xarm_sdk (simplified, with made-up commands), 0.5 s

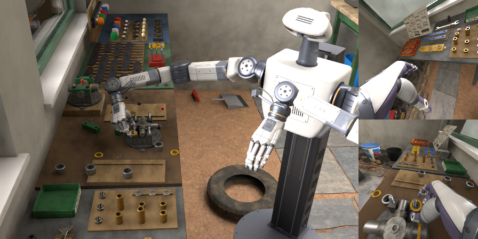R 431 -594 88, -26 43 -87, 85 53 0, 30, tips 15 16 124, 15 78 125, 7 43 74, -10 40 66, -21 39 60. L 476 73 302, 0 0 -100, -100 0 0, 96, tips 15 12 123, 21 -106 124, 4 -106 125, -13 -107 122, -28 -104 102. Base. Camera 1434 565 1085, -64 -56 -52, -66 75 1
right.set_servo_cartesian([430.8, -594.2, 88.2, 179.7, -30.1, 121.8])
right.set_gripper_position(263)
right.move_thumb(14.6, 15.8, 124.4)
right.move_index(15.1, 77.9, 125.3)
right.move_middle(6.5, 43.2, 73.9)
right.move_ring(-10.0, 40.0, 65.8)
right.move_little(-21.1, 39.1, 59.6)
left.set_servo_cartesian([476.0, 73.2, 301.9, 180.0, 0.0, -90.0])
left.set_gripper_position(850)
left.move_thumb(15.1, 12.0, 123.1)
left.move_index(21.1, -105.7, 124.2)
left.move_middle(4.0, -106.2, 125.3)
left.move_ring(-12.5, -106.9, 121.6)
left.move_little(-28.1, -104.4, 102.2)
base.move(0.0, 0.0, 0.0)

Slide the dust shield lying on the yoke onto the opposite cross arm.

right.set_servo_cartesian([430.9, -594.0, 81.7, 179.7, -30.0, 121.9])
right.set_gripper_position(217)
right.move_thumb(14.6, 20.8, 124.4)
right.move_index(15.1, 72.9, 125.3)
right.move_middle(6.5, 43.2, 74.0)
right.move_ring(-10.0, 39.9, 65.7)
right.move_little(-21.5, 39.1, 58.9)
left.set_servo_cartesian([475.8, 73.3, 302.0, 180.0, 0.0, -90.0])
base.move(0.1, -0.1, 0.0)
